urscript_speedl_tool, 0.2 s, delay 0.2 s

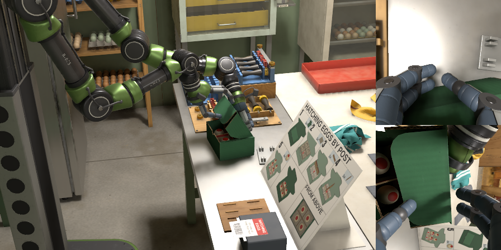R 93 866 1690, 77 61 19, 59 -79 15, 54, tips 0 -39 145, 12 32 147, -12 32 147. L 190 993 1769, 37 93 -7, 2 -8 -100, 7, tips 0 13 145, 12 -12 146, -12 -12 147. Base. Camera 1051, -2 48 87, 100 4 0

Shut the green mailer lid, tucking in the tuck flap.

speedl(in_tool([0.002, -0.015, 0.021, 0.44, -0.01, 0.01]), a=5) # right
rq_move(155) # right
set_thumb([0.000, 0.025, 0.000]) # right
set_index([0.000, -0.008, 0.000]) # right
set_middle([0.000, -0.008, 0.000]) # right
speedl(in_tool([0.000, 0.000, 0.000, 0.00, 0.00, 0.00]), a=5) # left
rq_move(238) # left
set_thumb([0.000, 0.000, 0.000]) # left
set_index([0.000, 0.000, 0.000]) # left
set_middle([0.000, 0.000, 0.000]) # left
set_base([0.000, 0.000, 0.00])
